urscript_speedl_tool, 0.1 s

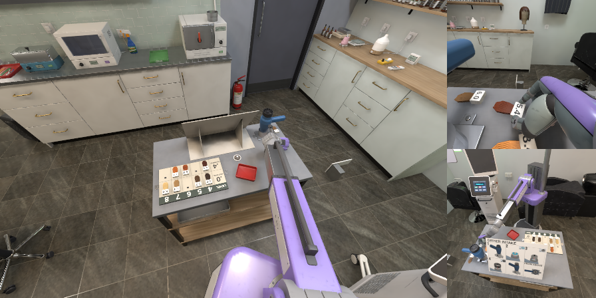R 365 802 728, 2 81 58, 100 0 -4, 8, tips 15 28 121, 15 68 123, 6 34 81, -8 30 73, -17 31 64. Base. Head 20 50. Camera 818, 0 77 64, 100 0 0

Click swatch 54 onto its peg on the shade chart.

speedl(in_tool([0.000, 0.000, 0.000, 0.00, 0.00, 0.00]), a=5)
rq_move(255)
set_thumb([0.000, 0.000, 0.000])
set_index([0.000, 0.000, 0.000])
set_middle([0.001, -0.001, -0.021])
set_ring([0.001, -0.006, -0.020])
set_little([0.003, -0.005, -0.014])
set_base([0.000, 0.000, 0.00])
set_head([0.00, 0.00])
